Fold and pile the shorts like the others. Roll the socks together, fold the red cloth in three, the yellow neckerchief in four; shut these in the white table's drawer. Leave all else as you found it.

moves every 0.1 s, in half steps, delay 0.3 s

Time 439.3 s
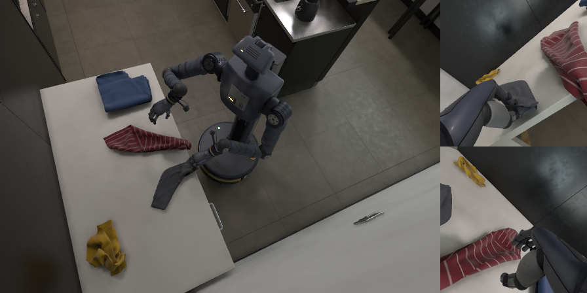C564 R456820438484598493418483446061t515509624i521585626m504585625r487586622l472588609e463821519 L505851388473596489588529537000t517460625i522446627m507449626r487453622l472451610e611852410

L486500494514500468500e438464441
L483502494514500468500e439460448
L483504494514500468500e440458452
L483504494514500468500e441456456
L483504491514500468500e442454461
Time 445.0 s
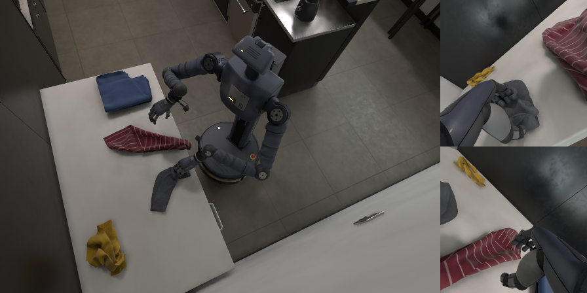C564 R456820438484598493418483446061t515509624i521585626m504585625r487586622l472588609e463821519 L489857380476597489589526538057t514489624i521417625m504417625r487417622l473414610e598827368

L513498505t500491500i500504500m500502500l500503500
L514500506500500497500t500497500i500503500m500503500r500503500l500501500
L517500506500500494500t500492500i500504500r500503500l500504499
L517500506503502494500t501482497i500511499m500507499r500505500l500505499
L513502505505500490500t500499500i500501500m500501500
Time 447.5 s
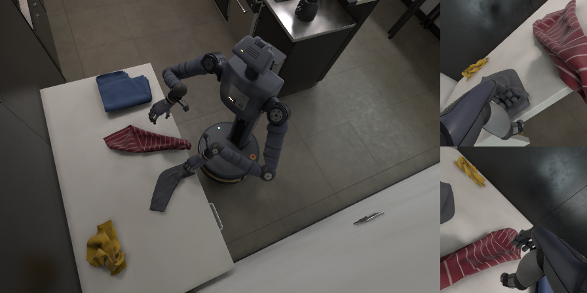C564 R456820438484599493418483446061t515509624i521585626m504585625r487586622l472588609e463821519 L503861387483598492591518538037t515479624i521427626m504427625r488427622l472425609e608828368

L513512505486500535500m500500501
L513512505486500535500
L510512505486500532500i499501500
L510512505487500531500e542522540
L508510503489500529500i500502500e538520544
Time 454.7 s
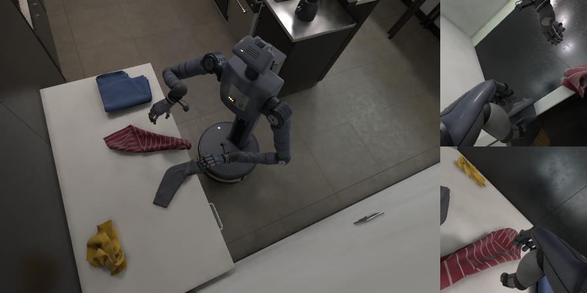C564 R456820438484598493418483446061t515509624i521585626m504585625r487586622l472588609e463821519 L517866392411527462525596511055t515488624i521418625m504418625r487417622l473415609e637843398

L500512500495500510500
L500514500495500510500t500505500i500495500m500495500r500495500l500495499
L499516499495500510500t500504500
L497518500497500508500t500505500i500495500m500495500r500495500l500496499
L497518500498500510500i500497500
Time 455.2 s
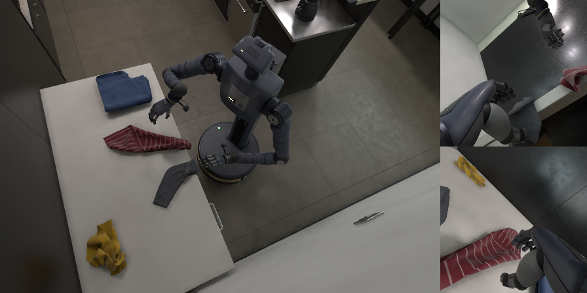C564 R456820438484598493418483446061t515509624i521585626m504585625r487586622l472588609e463821519 L519868393410519461518598507069t515495624i521411625m504411625r487410622l473409608e634844398

L497514500497500508500
Lt500501500
hold
hold
hold
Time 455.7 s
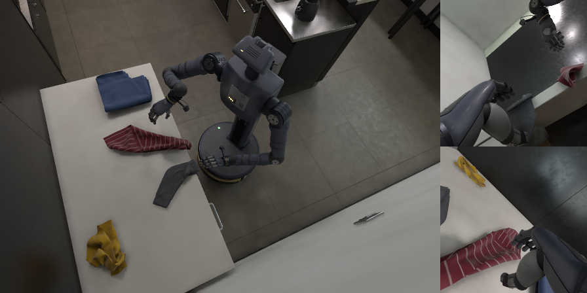C564 R456820438484598493418483446061t515509624i521585626m504585625r487586622l472588609e463821519 L518872393408509461509600504080t515501624i521406625m504405625r487405622l473406607e628847400

hold
hold
hold
hold
hold
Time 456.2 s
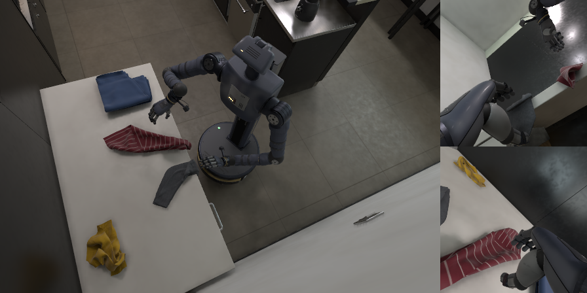C564 R456820438484598493418483446061t515509624i521585626m504585625r487586622l472588609e463821519 L518872393408509461509600503081t515501624i521406625m504405625r487405622l473406607e627847400

hold
hold
hold
hold
hold
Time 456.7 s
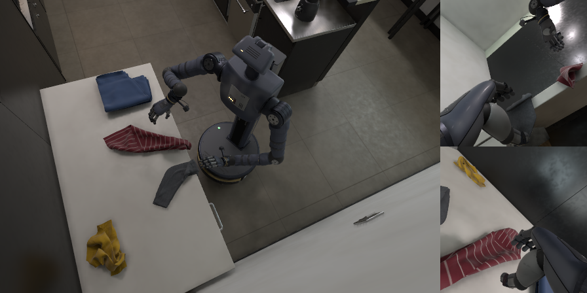C564 R456820438484598493418483446061t515509624i521585626m504585625r487586622l472588609e463821519 L518872393408509461509600503081t515501624i521406625m504405625r487405622l473406607e628847400

hold
hold
hold
hold
L496502487500500503500t500503500i500497500m500497500r500498500l499496498
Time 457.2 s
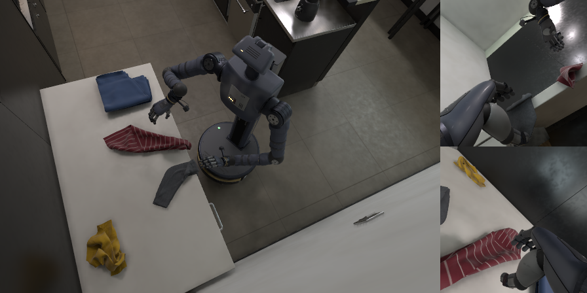C564 R456820438484598493418483446061t515509624i521585626m504585625r487586622l472588609e463821519 L518872393408509461509600503081t515501624i521406625m504405625r487405622l473406607e628847400

L493504474498500504500t500504500i500496500m500496500r500497500l499495498
L489502470498500504500t500504500i500496500m500496500r500496500l499495498
L486502472498500504500t500503500i500497500m500497500r501496500l499495498
L480500478t500503500i500498500m500497500l500497498
L477500483499500501500r500498500
L471498486
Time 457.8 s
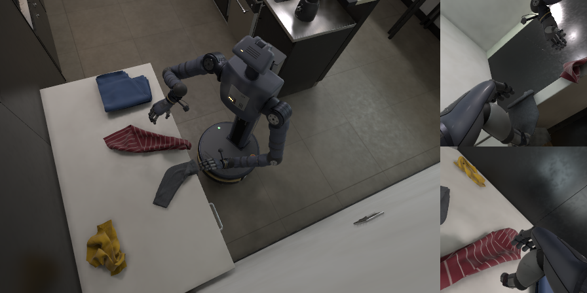C564 R456820438484598493418483446061t515509624i521585626m504585625r487586622l472588609e463821519 L517873389408507461506600503088t515505624i521401625m504402625r487402622l472402606e625847398

L465498486t500499500
L465496486
L471496489500500500500r500502500l499498499
L482496492t500494502i499503501m500502500r500506500l499501501
L492496497t500496500i500503500m500503500r500503500l499500500
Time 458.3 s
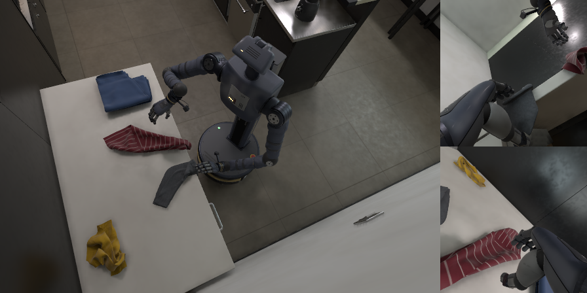C564 R456820438484598493418483446061t515509624i521585626m504585625r487586622l472588609e463821519 L509872383408505461505600502093t515507624i521399625m504399626r487398622l473402606e616847397

L499494499500500503500t500491501i500504501m500502500r500503500l499500500
L500492500t501479501i500509501m500504500
L501492501500500500500t500499499i500503499m500505500r500503500l500501501e508502506
L507492502t500503499i500500499r500505500
L518494508i500499499m500504500r500504500l500503501
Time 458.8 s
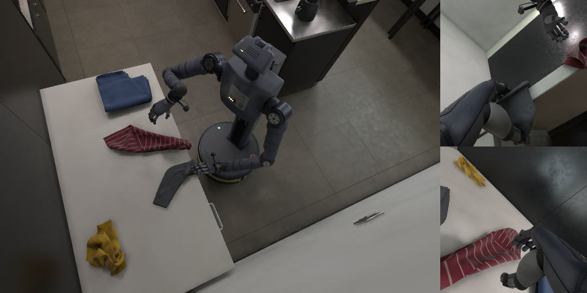C564 R456820438484598493418483446061t515509624i521585626m504585625r487586622l472588609e463821519 L505871382408504461504600501084t515501625i521403626m504401625r487403622l472403606e614847396

L526492511501500499500t500495500i500502500m500502500r500505500l500504502
L526494511500500497500t501478499i500511501m500505500r500503500
L521494508500500497500t500498500i500504500m500505500r500504500l500503501
L514494506t500503500i500502500m500505500r500503500
L510494505501500499500t500500499m500501499r500505500l500504501
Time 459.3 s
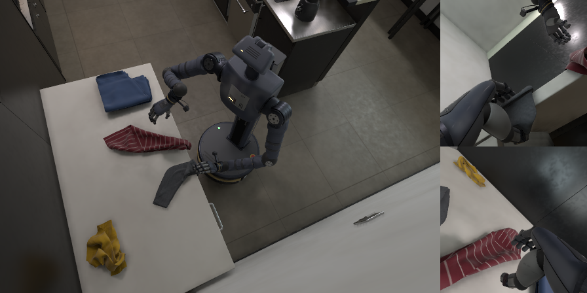C564 R456820438484598493418483446061t515509624i521585626m504585625r487586622l472588609e463821519 L508869383408505461504600502075t515497625i521407626m504407625r487408622l473408608e618847397

L510496505t500484498i500505500m500502500l500503500
L511496503501500499500t500498499i500503499m500505500r500505500l500504500
L508496503r500503500
L507496502500500497500t500505501i500504500m500505500r500504500l500504500
L507496502t500498500i500502500m500501500r500504500l500504500
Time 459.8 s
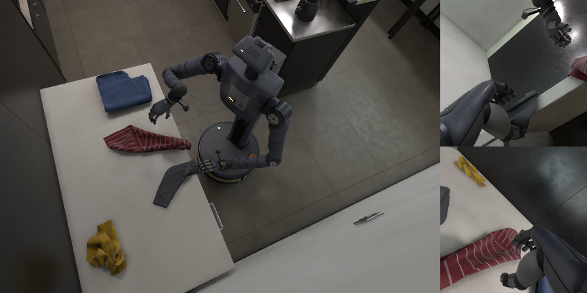C564 R456820438484598493418483446061t515509624i521585626m504585625r487586622l472588609e463821519 L512868385408507461506600503057t515485624i521413626m504412625r487415622l473413610e624846396

L506496503501500499500t500487499i500506500m500502500
L506496503501500499500t500498500i500503500m500503500r500503500l500502500
L504496502500500497500t500498500i500505500m500505500r500505500l500504500
L504496502500500497500i500505500m500505500r500504500
L504496502t500497500i500505500m500505500r500505500l500504500
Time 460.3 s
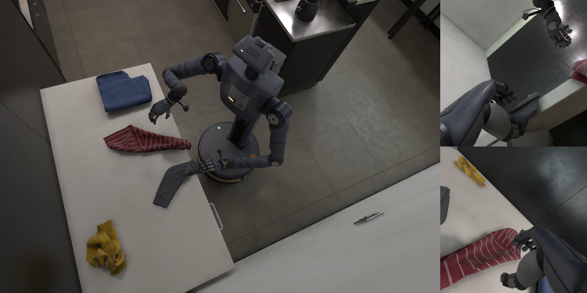C564 R456820438484598493418483446061t515509624i521585626m504585625r487586622l472588609e463821519 L514867386408509461508600503049t515482624i521419625m504418625r488421622l473419609e627846396

L504494502501500499500i500505500m500505500l500504500
L504494502502500496500t500496500i500502500m500501500r500504500l500505500
L504496502t501482496i500509498m500505499r500504500l500505500
L504496502501500499500t500497500i500505500m500505500r500505500l500504500
L503496503501500499500t500499501l500503500
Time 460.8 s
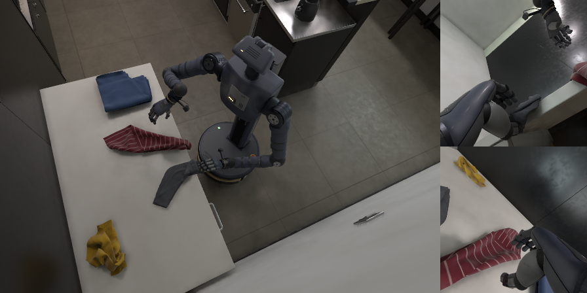C564 R456820438484598493418483446061t515509624i521585626m504585625r487586622l472588609e463821519 L515866386408511461510599504038t515479624i521427625m504426625r488427622l473424609e629845396

L501496501502500496500t499503502i500502501m500504500r500504500l499504500
L503496500t500499501i500503500m500505500r500503500
L503496500500500497500t501491498i500505499m500503499r500505500l500505500
L501494501500500497500t502477492i500512496m500506498r500505500l500505500
L500494500503500497500t500498499i500501500m499500500
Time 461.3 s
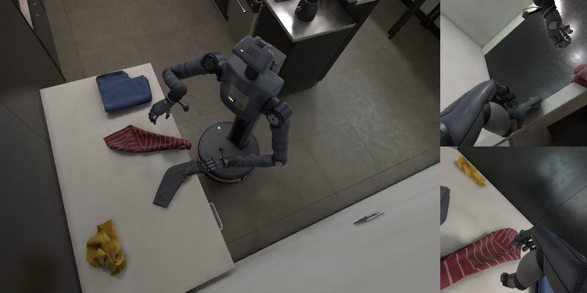C564 R456820438484598493418483446061t515509624i521585626m504585625r487586622l472588609e463821519 L516865387409515461514599506024t515472624i521434625m504432625r488434622l472432609e632844395

L500498500501500499500t501489496i500505498m500503499r500502500
Lt499510504i500496502m500500501r500499500l500499500
L500500500t500499500i500501500m500501500r500501500l500501500
Lt501487495i499507498m500504499r500502500l500502500
Lt500500501i500499500m500500501
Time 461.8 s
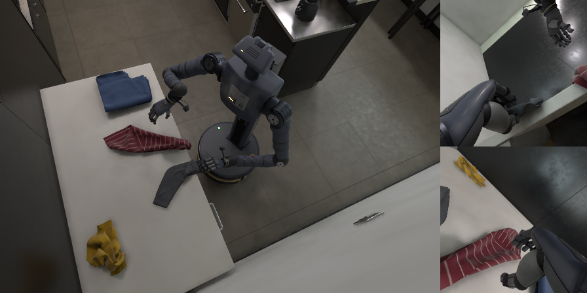C564 R456820438484598493418483446061t515509624i521585626m504585625r487586622l472588609e463821519 L516864387409517462515599507007t516460621i521440624m504436624r488439622l472437609e633843395

Lt500494499i500502500m500502500l500502500
Lt501488495i500507498m500503499r500502500l500502500
Lt501488495i500507498l500502500
Lt500495498i500504499m500502500r500502500l500502500
Lt500499500i500503500m500500501
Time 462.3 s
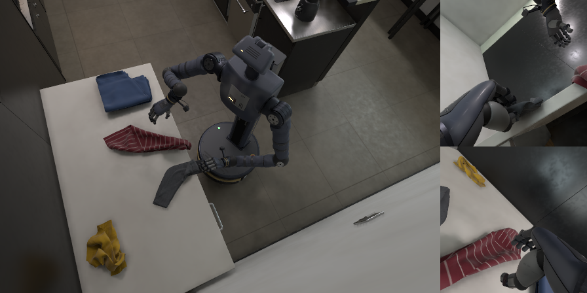C564 R456820438484598493418483446061t515509624i521585626m504585625r487586622l472588609e463821519 L516864387409517461515599506001t516457622i521442624m504439624r488441622l472439609e633843395

Lt500502501i500501500m500499501r500501500l500501500
Lr500501500l500501500
Lt500502501r500502500l500501500
Lt500503501
Li500500501
L501500501501500499500t500504501i500499501r500498500l500499500
L504500502t499500502i500502501m500504501r500505500l500505500
L504500502i500504500
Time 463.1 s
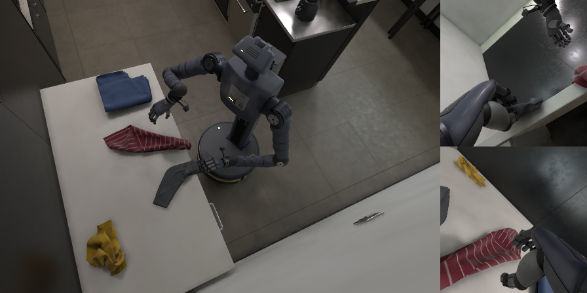C564 R456820438484598493418483446061t515509624i521585626m504585625r487586622l472588609e463821519 L516864387409517461515599506003t516459623i521442624m504440625r488445622l472442609e633843395

L503500500t500497500i500505500m500504500l500506500
Lt500494500i500506500m500505500r500505500l500505500
Lt500494500i500505500m500505500
Li500507499m500505500
Lt500495499i500508498m500506499
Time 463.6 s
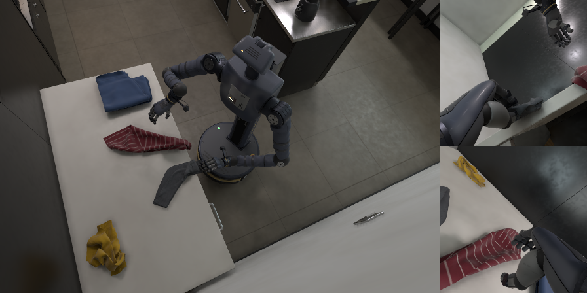C564 R456820438484598493418483446061t515509624i521585626m504585625r487586622l472588609e463821519 L517864387409517462516598507000t515460625i521445626m504445625r488450622l472448610e634843395

Lt500488496i499509497m500505498
Lt503470488i497517493m501509496
Lt505455477i496525488m501513493
Lt507450471i498529485m502514492
Li500530485
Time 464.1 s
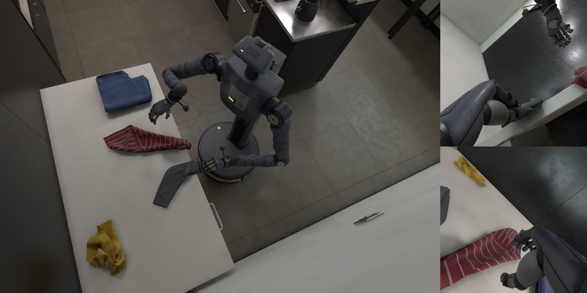C564 R456820438484598493418483446061t515509624i521585626m504585625r487586622l472588609e463821519 L517864387409517462516598507000t515460626i522447626m504449626r487453622l472451610e634843395

Lt506451471
Lm502512493
hold
L500496500502500496500
L500492500503500489500m501512493
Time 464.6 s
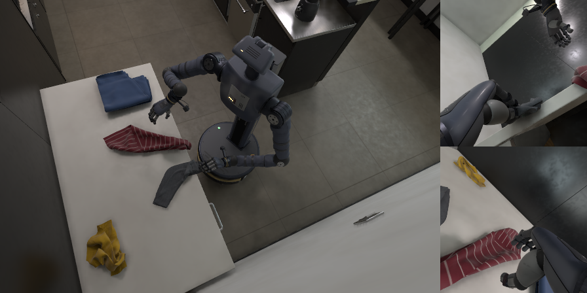C564 R456820438484598493418483446061t515509624i521585626m504585625r487586622l472588609e463821519 L517864387409517462516598507000t516457626i522446627m502452625r487453622l472451609e634843395

L500486500506500483500
L500482500509500481500
L497480500511500474500
L494478500513500469500
L494476500514500468500e530500533
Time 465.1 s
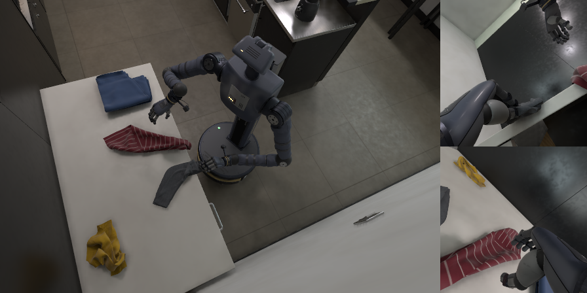C564 R456820438484598493418483446061t515509624i521585626m504585625r487586622l472588609e463821519 L517862387412529463527596511000t516457626i522446627m503452625r487453622l472451609e639841395

L494478500513500469500
L494480500511500471500e512514554
L494480500510500475500e502508526
L492480500511500476500e489494467
L487482495511500471500e475480420
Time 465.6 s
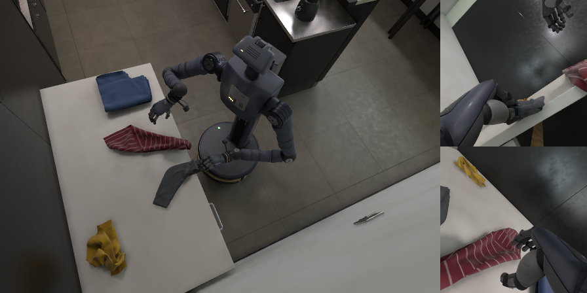C564 R456820438484598493418483446061t515509624i521585626m504585625r487586622l472588609e463821519 L516858387423554467550584521000t516457625i522446627m503452625r487453622l472451609e645841401

L487484495513500467500e462474405
L486486497514500465500
L485486498516500464500
L482486498514500465500
L482486498516500467500
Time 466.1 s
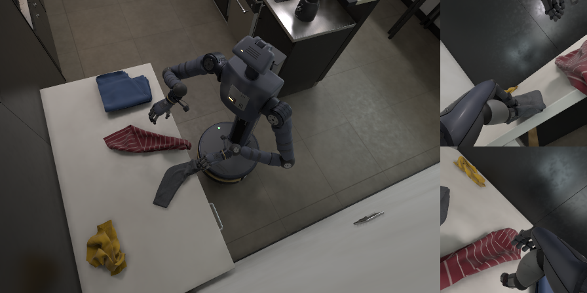C564 R456820438484598494418483446061t515509624i521585626m504585625r487586622l472588609e463821519 L514853386439575474569566529000t516457625i522446627m503452625r487453622l472451609e640839391

L480488496516500467500
L480490496514502468500
L479494495514502468500
L479496495514500468500
L479498495514500468500
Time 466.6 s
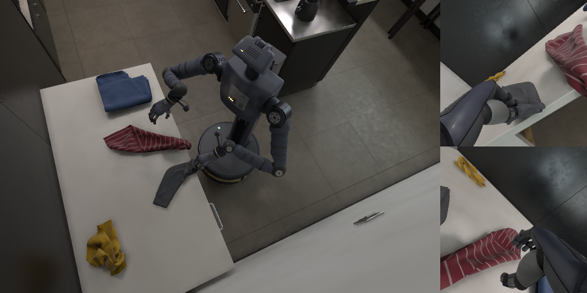C564 R456820438484598493418483446061t515509624i521585626m504585625r487586622l472588609e463821518 L509851386468594486586535537000t516457625i522446627m503452625r487453622l472451609e620834374

L478498493514500468500
L476498492513500467500
L475500493513500467500
L475500493514500468500e430472491
L475500493514500468500
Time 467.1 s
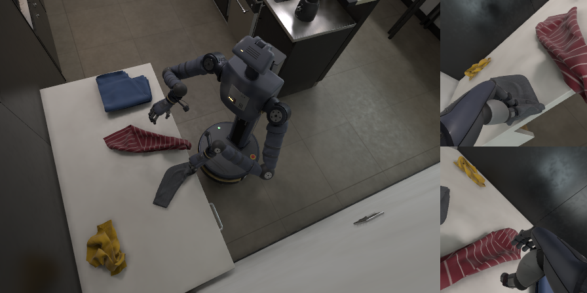C564 R456820438484598494418483446061t515509624i521585626m504585625r487586622l472588609e463821518 L505850384498600499592503539000t516456625i522445627m503452625r487453622l472451609e601829369

L473500492511500468500
L473502492513500469500
L473502492513500469500
L473504492513500469500e435464505
L473508492513500469500e436454501
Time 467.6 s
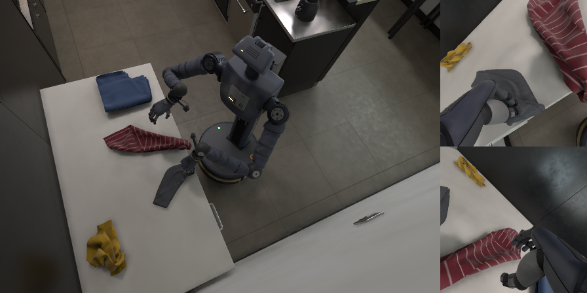C564 R456820438484598494418483446061t515509624i521585626m504585625r487586622l472588609e463821519 L499851383527596511588471537000t516456625i522445627m503452625r487453622l472451609e582822368

L474514489513500469500e438450503
L474518489513500469500e433448510
L475520490511498471500e437454520
L478518490510498475500
L483516494508500479500
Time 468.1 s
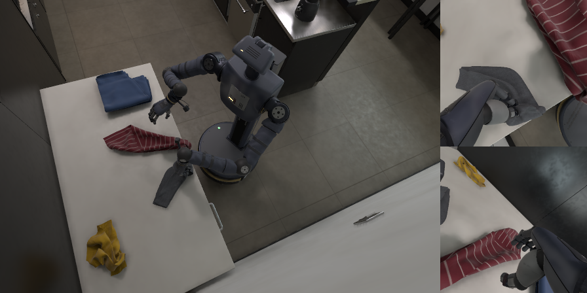C564 R456820438484598494418483446061t515509624i521585626m504585625r487586622l472588609e463821519 L494852381551583521577445532000t516456625i522445627m503452625r487453622l472451609e568813369

L490512495506500486500
L494508497503500492500e481484512
L497502497
hold
hold
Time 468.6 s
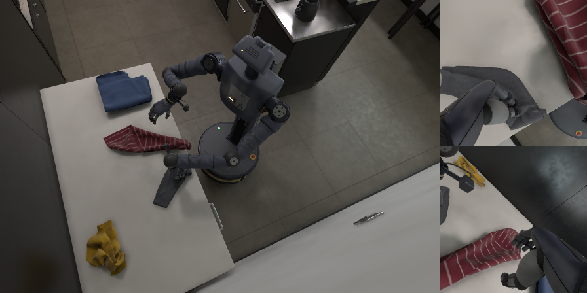C564 R456820438484598493418483446061t515509624i521585626m504585625r487586622l472588609e463821519 L490856380566570528564428527000t516456625i522445627m503452625r487453622l472451609e554804376

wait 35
L503500500t506456474i496530485m502511493
L504498502500500497500t503469485i497522491m502506496r500498500l500499500e499492496
L504498502502500496500t500496496i499502498m501494499r500492500l500492500e496486496
L503496500t499502499i499504498m499497500r500495500l500495500e496488496
L503498503501500499500t499512499i499493499m499489500r500493499l500490500e499492496
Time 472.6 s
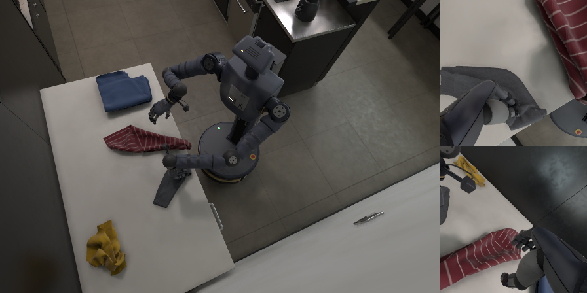C564 R456820438484598493418483446061t515509624i521585626m504585625r487586622l472588609e463821519 L490856380566569528564428527000t516456625i522445627m504451625r487453622l472451609e553802376

L503496500501500499500t499508500i499499498m500495501r500496500l500496500e499490496
L501496501501500499500t500514499i499490498m500488500r500491499l500492500e497490497
L500496500t500504500i500497499m500496500r500494500l500496500e499490496
L500496500t500507500i500493500m500493500r500490500l500492500
L499494499i500495501m500495500l500493500
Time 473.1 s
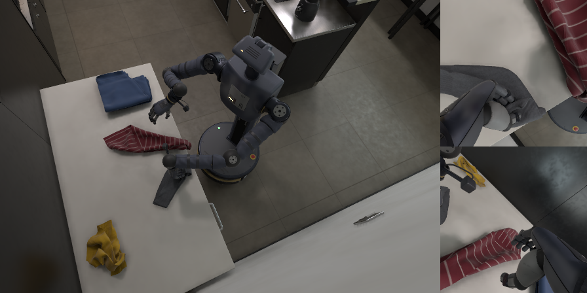C564 R456820438484598493418483446061t515509624i521585626m504585625r487586622l472588609e463821519 L490855380568567529562426526007t515464624i521441626m504442625r488445621l472441609e552800375

L492492497t500505500i500494500m500494500r500493500l500492500
L483492494t500504500i500496500m500496500
L475492490499500501500t500505500i500496500m500495500r500495500l500495500e477470516
L472492487498500504500e477466513
L479490489495500510500i500498500e493476495
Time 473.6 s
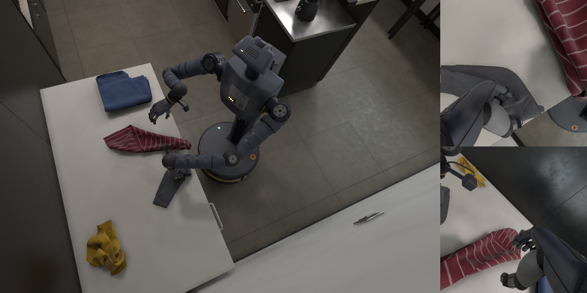C564 R456820438484598494418483446061t515509624i521585626m504585625r487586622l472588609e463821519 L490854380568567529562426526025t515473624i521433625m504433625r487433621l473431610e551798375

L487492495494500514500t500502500i500498500m500499500r500498500l500499500e515490478
L494490497490500522500m500499500r500499500
L499490499489500529500l500499500
L501490499487500533500
L504492502487500533500m500499500r500499500
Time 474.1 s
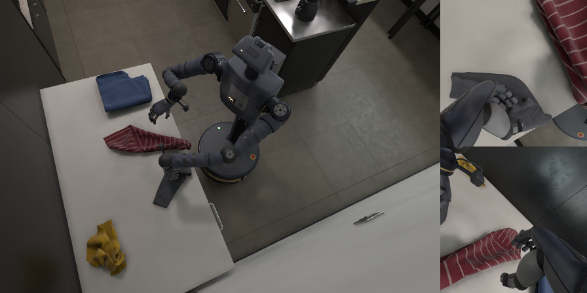C564 R456820438484598493418483446061t515509624i521585626m504585625r487586622l472588609e463821519 L484852377564572527566431528035t515478624i521428625m504428625r487428621l473426610e549792376

L506492503487500531500
L506494503489500529500
L508498503487500528500
L513498505489500526500t500501500i500499500l500499500
L517496506490500528500
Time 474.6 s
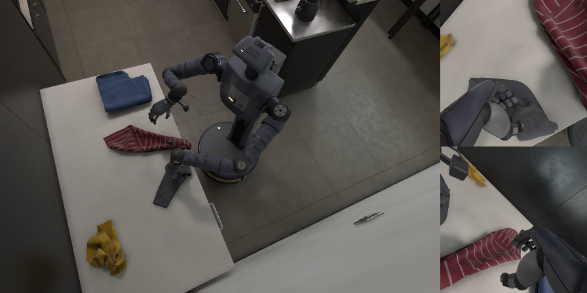C564 R456820438484598493418483446061t515509624i521585626m504585625r487586622l472588609e463821518 L483850377541590517583456535037t515479624i521427625m504427625r487426621l473425610e563795363

L519498509489500529500m500499500
L522500510487500528500e550512481
L524500511489500526500t500501500i500499500r500499500l500499500
L526500511489500526500
L526500511489500526500
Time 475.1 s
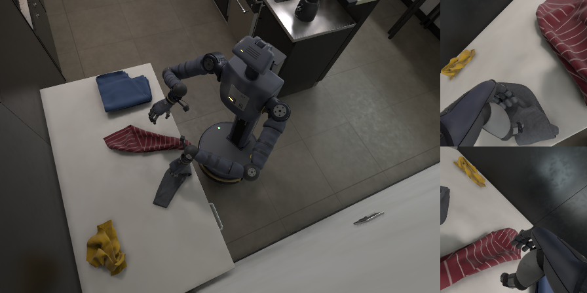C564 R456820438484599493418483446061t515509624i521585626m504585625r487586622l472588609e463821518 L486850378516599506591483538038t515479624i521427625m504427625r487426621l473424610e577799357

L518500508494500517500
hold
hold
L499500499500500500500
hold
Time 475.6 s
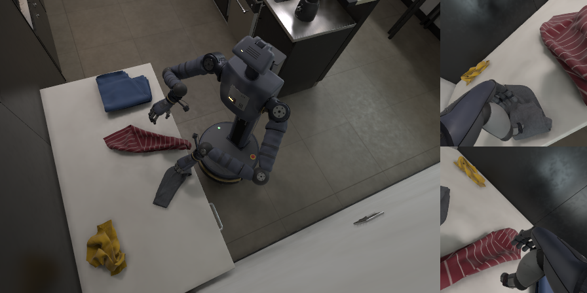C564 R456820438484598493418483446061t515509624i521585626m504585625r487586622l472588609e463821518 L491850380493600497592507539039t514480624i521426625m504426625r487425621l473423610e589803354

L501500499
L501500499499500501500
L500502500494500511500
L500502503490500522500
L503504503490500528500
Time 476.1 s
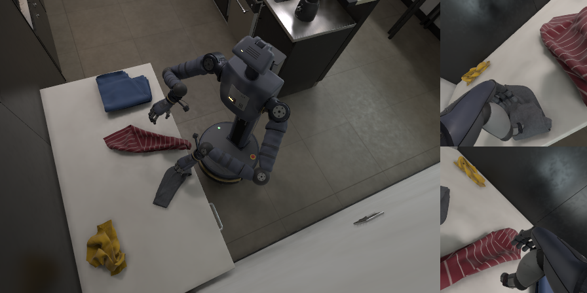C564 R456820438484598493418483446061t515509624i521585626m504585625r487586622l472588609e463821518 L491849380493600497592508539039t514480624i521426625m504426625r487425621l473423610e589803354

L503502503489500529500
L503504503487500528500
L503504503487500528500e531528513
L504506502487500528500
L506510503489500529500r500502500l500502500
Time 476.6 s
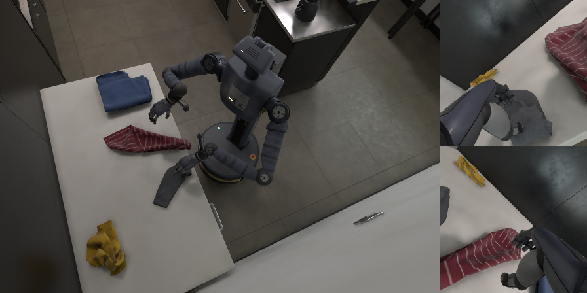C564 R456820438484598493418483446061t515509624i521585626m504585625r487586622l472588609e463821518 L490850380474596489589528537039t514480624i521426625m504426625r487425621l473423610e596809355

L510518505489500529500i500501500r500501500l500500499
L513524505489500529500t501498500i500502500m500502500r500502500l500502500
L514524506492500521500t501493500i500503500r500504500l500504500
L511520506495500510500t500498500m500503500r500503500l500503500
L507514502500500500500t501494500i500503500r500505500l500505500
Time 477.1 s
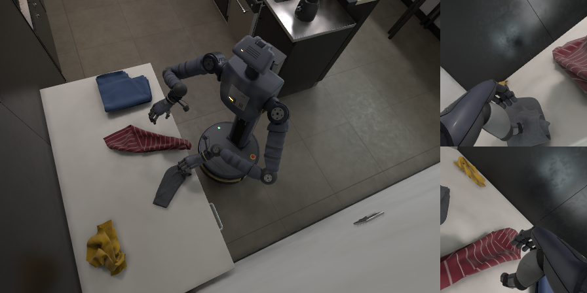C564 R456820438484598494418483446061t515509624i521585626m504585625r487586622l472588609e463821519 L491852381451585479578553533039t514480624i521426625m504426625r487426621l473424609e605819360

L504512502503500492500t501484496i500510498m500506499r500504500l500504500
L503508500505500487500t500502501i500502500m500501500
L501504501506500483500t500493498i500505499m500504499r500503500l500504500
L501504501508500482500t499506502i500499501m500502500l500502500e480476481
L501504501508500479500t500496499i500503500r500502500l500502500
